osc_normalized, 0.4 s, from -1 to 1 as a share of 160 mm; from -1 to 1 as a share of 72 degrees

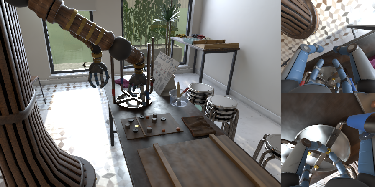R 646 104 65, -1 0 -100, -100 -5 1, 14, tips 0 -17 162, 121 0 174, 0 17 162, -122 0 174. L 392 294 109, 0 0 -100, -27 96 0, 52, tips 0 36 179, 36 0 179, 0 -35 179, -36 0 179. Base. Camera 301 -1199 685, 24 88 -40, 96 -26 1

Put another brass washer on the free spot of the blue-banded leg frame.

[0.001, 0.000, -0.091, 0.000, 0.000, 0.000, 1.00, 0.000, 0.000, 0.000, 0.000, 0.000, 0.000, 0.000, 0.000, 0.000, 0.000, 0.000, 0.000, 0.000, 0.000, 0.000, 0.000, 0.000, 0.000, 0.47, 0.000, 0.000, 0.000, 0.000, 0.000, 0.000, 0.000, 0.000, 0.000, 0.000, 0.000, 0.000, 0.000, 0.000, 0.000]
